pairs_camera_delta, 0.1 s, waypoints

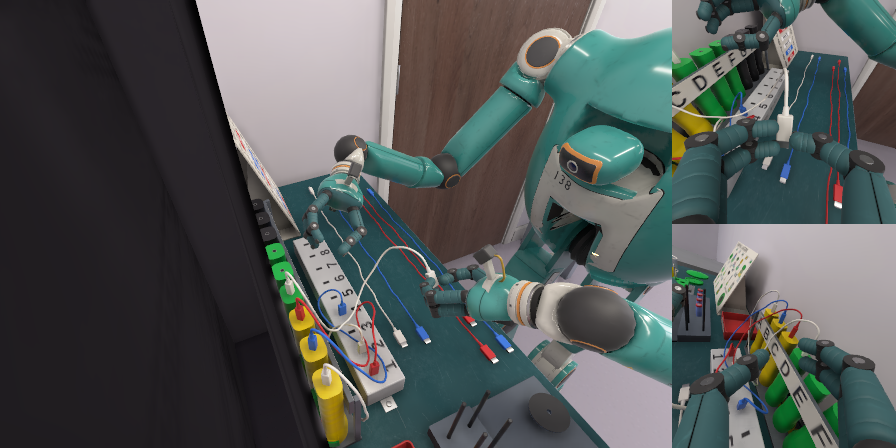R -10 32 597, -17 80 -58, -91 -35 -21, 32, tips 0 -25 145, 12 24 147, -12 24 147. L 169 102 587, -55 -3 84, 77 -40 49, 9, tips 0 14 129, 12 -13 132, -12 -11 131. Base. Camera 633, -4 -76 -65

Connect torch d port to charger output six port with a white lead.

R: position x=+19 y=-16 z=+0 rotation rx=+9.2 ry=-13.4 rz=+1.2 thumb thumb_x=+0 thumb_y=+0 thumb_z=+0 index index_x=+0 index_y=+0 index_z=+0 middle middle_x=+0 middle_y=+0 middle_z=+0 | L: position x=-13 y=-7 z=+10 rotation rx=+3.5 ry=-3.9 rz=+1.3 grip=-9 thumb thumb_x=+0 thumb_y=-7 thumb_z=-5 index index_x=+0 index_y=+11 index_z=-6 middle middle_x=+0 middle_y=+7 middle_z=-4 | base forward=-1 left=+0 turn_left=+0.0
